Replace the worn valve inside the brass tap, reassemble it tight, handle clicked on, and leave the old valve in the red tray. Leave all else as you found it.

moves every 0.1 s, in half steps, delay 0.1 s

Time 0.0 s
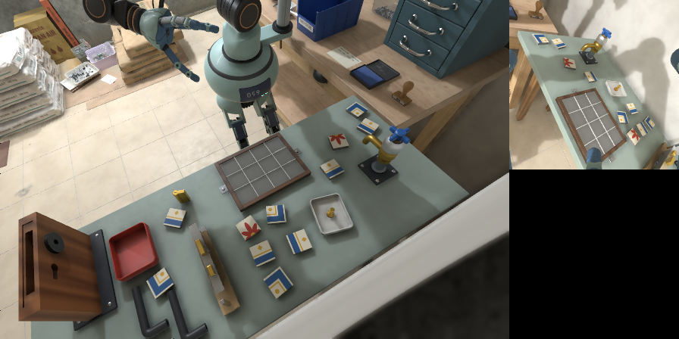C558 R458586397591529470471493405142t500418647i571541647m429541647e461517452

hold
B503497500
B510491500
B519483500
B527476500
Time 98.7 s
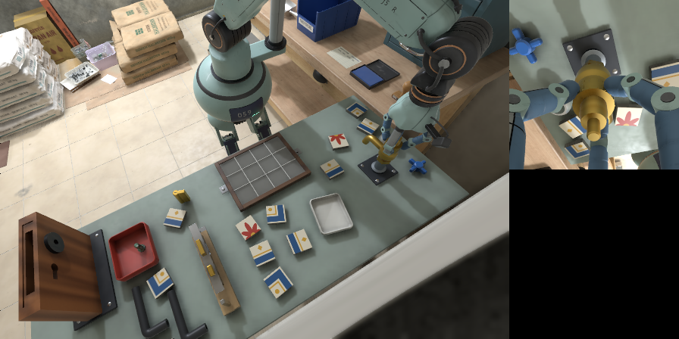C558 R575628344500600500405500532031t500476645i522506645m483517645e514542401

Rm516478488
Rt500513494i481494491m515486491
Rt500504499i493499498m505494498
Rt500499500i501501500m499501500
Rt500497500i502502500m497501500
Rt500495500i503503500m495502500
Rt500487500i511511500m487503500
Rt500489501i510512501m487502501
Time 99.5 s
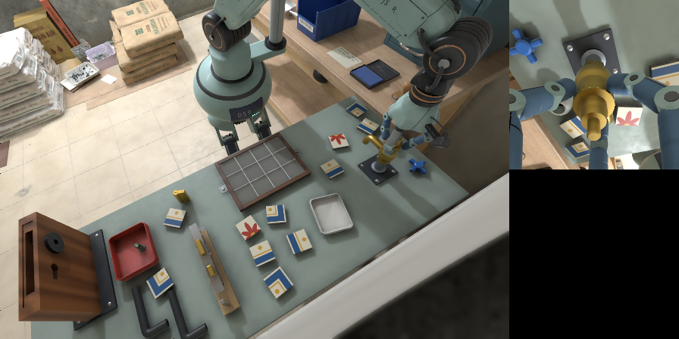C558 R575628344500600500405500532039t500472646i525508646m479519646e514542401

Ri507509501m491501501
Ri502504500m496499500
Rm498499500
hold
hold
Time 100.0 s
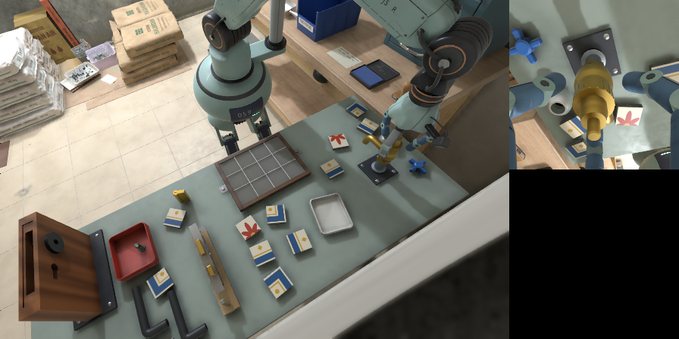C558 R575628344500600500405500532060t500462647i533519646m467519646e514542401

R500498500
hold
R500494500
R500474500
R500450500
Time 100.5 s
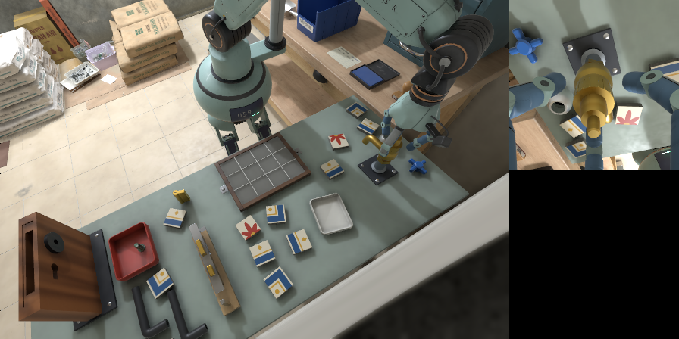C558 R575627344500600500405500532060t500462647i533519646m467519646e514542402

R500432500
R503428503500496500500
R513444522500482500500
R524472544500466500500
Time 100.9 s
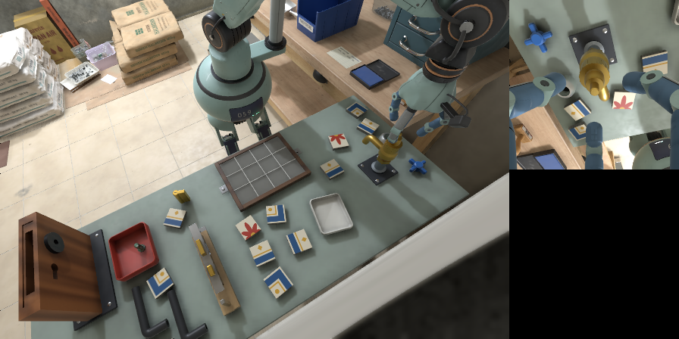C558 R575613345500600500404500530060t500462647i533519646m467519646e513539403

R535506565500442500500
R539536576500420500500
R536562568500410500500
R528580554502406501500
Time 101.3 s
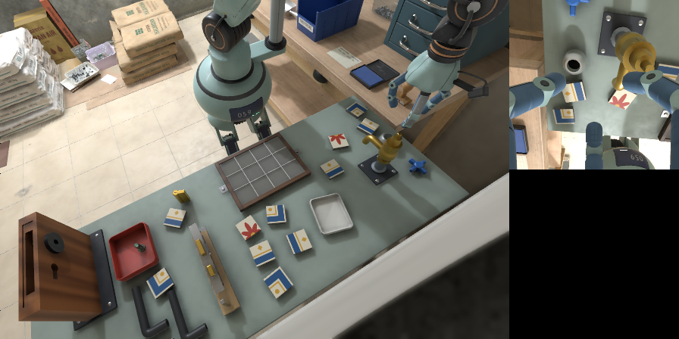C558 R584618361500600499404500473060t500462647i533519646m467519646e515536410

R520596538502408501500
R514602525501416498500
R506588513501438498500
R500564506501462498500
